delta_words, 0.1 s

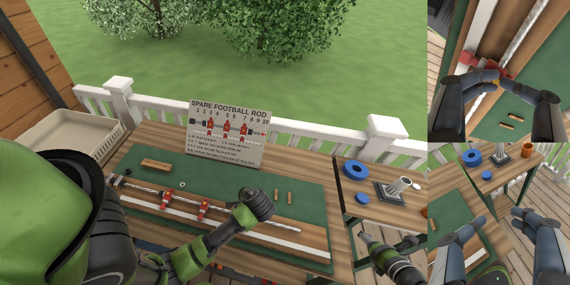R 514 652 175, 52 70 49, 69 0 -72, 42, tips 0 -30 145, 12 29 147, -12 29 146. L 124 773 327, 0 100 0, -16 0 99, 1, tips 0 10 128, 12 -7 130, -12 -9 130. Base. Head 29 47. Camera 837, 0 73 68, 100 0 0

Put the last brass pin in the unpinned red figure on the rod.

R right 0 open 1t500500500i500500500m500500500 L down 1 open 13t500507502i500492501m500493501 B500500500
